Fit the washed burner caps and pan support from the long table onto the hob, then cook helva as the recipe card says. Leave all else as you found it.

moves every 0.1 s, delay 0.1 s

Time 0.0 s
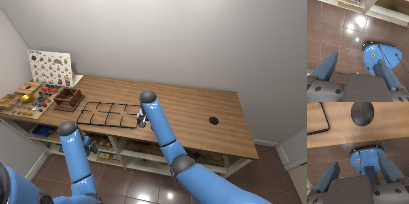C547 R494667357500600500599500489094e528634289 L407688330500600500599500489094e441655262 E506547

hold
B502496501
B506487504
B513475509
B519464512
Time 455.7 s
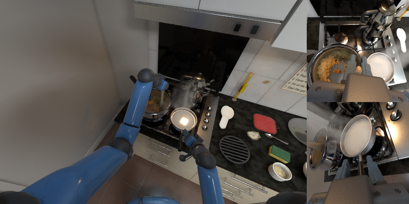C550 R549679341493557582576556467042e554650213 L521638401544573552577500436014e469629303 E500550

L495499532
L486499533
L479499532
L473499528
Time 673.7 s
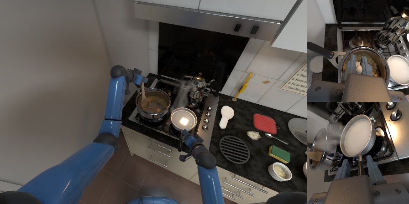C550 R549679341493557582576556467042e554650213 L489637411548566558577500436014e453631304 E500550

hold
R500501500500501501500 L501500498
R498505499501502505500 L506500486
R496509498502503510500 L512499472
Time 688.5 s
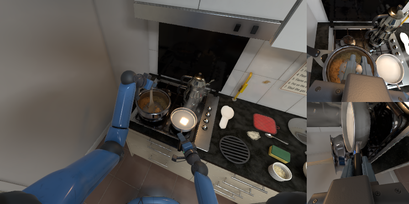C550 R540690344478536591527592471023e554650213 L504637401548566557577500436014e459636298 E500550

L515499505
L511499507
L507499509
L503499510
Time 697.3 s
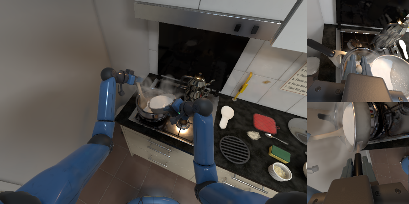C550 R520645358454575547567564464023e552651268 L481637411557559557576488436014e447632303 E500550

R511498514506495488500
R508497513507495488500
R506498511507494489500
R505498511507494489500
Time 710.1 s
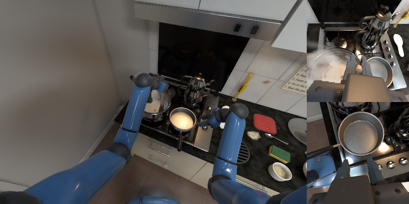C550 R569671356458585532552494585043e565650269 L519637396548566558577500436014e466636296 E500550

R501502499
hold
hold
R500499500
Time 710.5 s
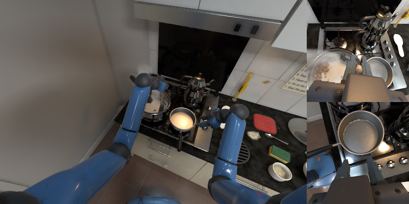C550 R569671356458585532552494585043e565651269 L519637396548566558577500436014e466636296 E500550

hold
hold
R503502501500495497500 L504500508
R507506504500488494500 L508500520
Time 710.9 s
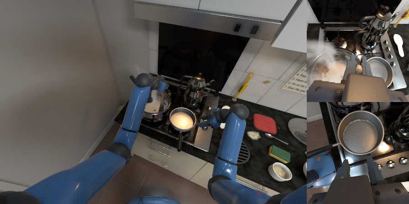C550 R570671356459586530550493587043e565650270 L520637398548566558577500436014e466635297 E500550

R509509506499485492500 L506500528
R510509506499484492500 L499500532
R510510506499484492500 L490500533
R509511505500484491500 L482499532
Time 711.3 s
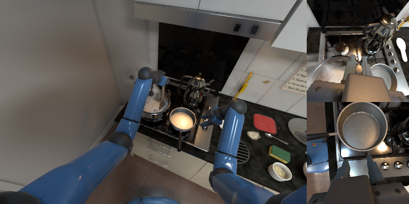C550 R574676358463591520527490596043e567648276 L519637411549566557577499436014e467627306 E500550

R509512505500484491500 L475499529
R510513505500484491500 L470499525
R510513506500484491500 L466499518
R510514505499484492500 L464499512
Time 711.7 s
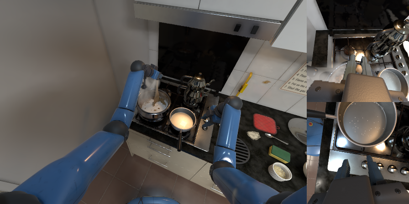C550 R579682361472595511501488599043e568645282 L507637422549566557577499436014e462620313 E500550

R510514506499485492500 L465499505
R511514506500485491500 L467499497
R511513506500484491500 L472500488
R510513505500484491500 L477500481
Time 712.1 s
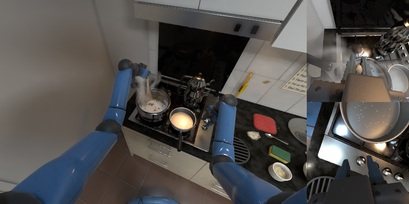C550 R583688363482598504475491596043e569643286 L493637421549566557577499436014e455623312 E500550

R510514506500484492500 L485499475
R511514506500485492500 L493500471500500501500
R511515505500486492500 L502500468
R510517505500487492500 L511500466
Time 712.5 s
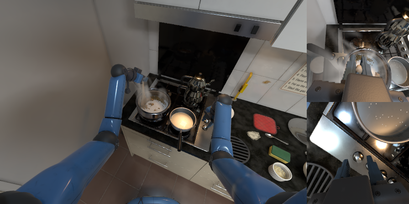C550 R588695366494600501453496588043e568641289 L489637409548566558577500436014e453632303 E500550

R507521504500490494500 L519500467
R504525503500493496500 L526500470
R502525501 L531499475
R501520500 L534500480
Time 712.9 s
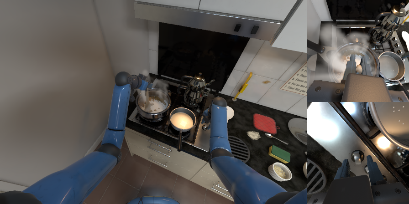C550 R590705368500600500443500582043e568640291 L499637396548566558577500436014e457638295 E500550

R501512500 L535500487
L535500494
L532500503
L528499511
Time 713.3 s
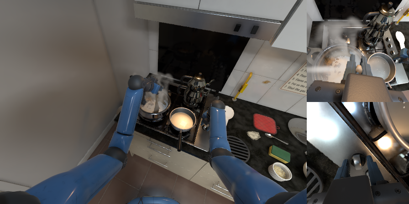C550 R590708368500600500443500582043e568640291 L514637394548566558577500436014e463638294 E500550

R499500500 L522499518
L516499524500500499500
L506499529
L498499531
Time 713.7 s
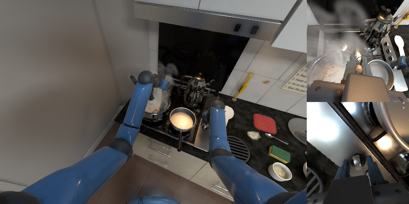C550 R590708368500600501443500582043e568640291 L521637404548566557577500436014e467631301 E500550

L489500532
L481499532
L474499529
L469499525
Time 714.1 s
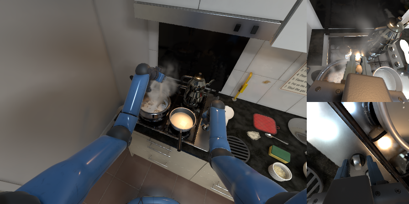C550 R590708368500600501443499582043e568640291 L514637418549566557577499436014e465623310 E500550

L466500518
L465499511
L467499502
L469499495
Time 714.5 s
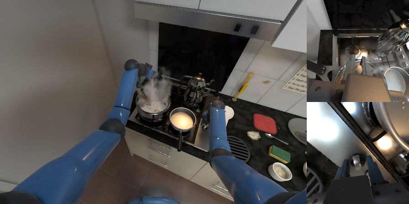C550 R590708368500600500443500582043e568640291 L500637423549566557577499436014e458621313 E500550

L475499487
L481500481
L490500476
L498500473
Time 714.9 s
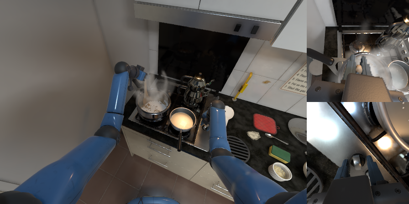C550 R590708368500600500443500582043e568640291 L491637415548566558577500436014e454628307 E500550

L502500480
hold
L501499499
L500500500
